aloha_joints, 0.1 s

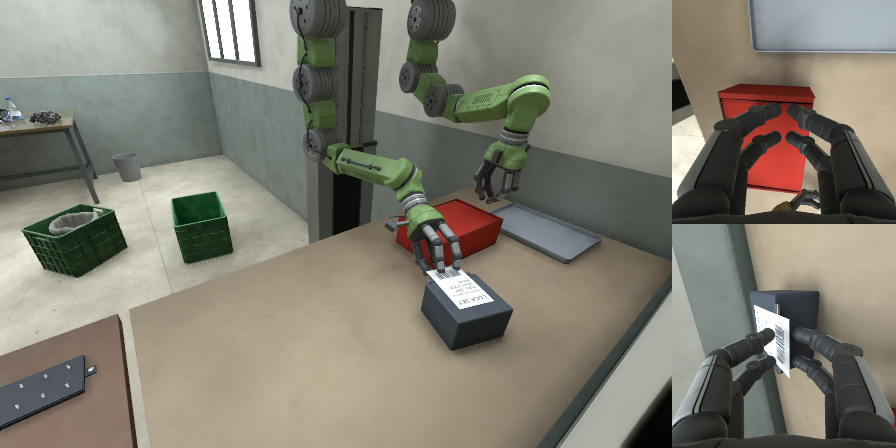R joints -13 -5 2 96 132 48 29, 602 -173 78, 84 -19 -50, -49 11 -87, 19, tips 18 -17 147, 18 18 146, -18 17 147, -18 -18 146. L joints -11 -10 70 46 125 144 -43, 488 110 141, -9 0 -100, 100 3 -9, 5, tips 18 11 147, 18 -11 147, -18 -11 146, -18 10 147. Torso joints 827. Base. Camera 940 -636 488, -75 44 -50, 50 87 1
[-0.200, -0.178, 1.221, 0.802, 2.173, 2.506, -0.748, 0.04, 0.018, 0.011, 0.147, 0.018, -0.011, 0.147, -0.018, -0.011, 0.146, -0.018, 0.010, 0.147, -0.232, -0.095, 0.036, 1.681, 2.309, 0.838, 0.508, 0.15, 0.018, -0.017, 0.147, 0.018, 0.018, 0.146, -0.018, 0.017, 0.147, -0.018, -0.018, 0.146, 0.827, 0.000, 0.000, 0.000]

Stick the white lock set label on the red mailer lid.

[-0.200, -0.179, 1.222, 0.803, 2.173, 2.506, -0.748, 0.04, 0.018, 0.011, 0.147, 0.018, -0.010, 0.147, -0.018, -0.011, 0.147, -0.018, 0.010, 0.147, -0.231, -0.096, 0.037, 1.683, 2.311, 0.839, 0.505, 0.09, 0.018, -0.012, 0.147, 0.018, 0.015, 0.146, -0.018, 0.012, 0.147, -0.018, -0.013, 0.146, 0.827, 0.000, 0.000, 0.000]
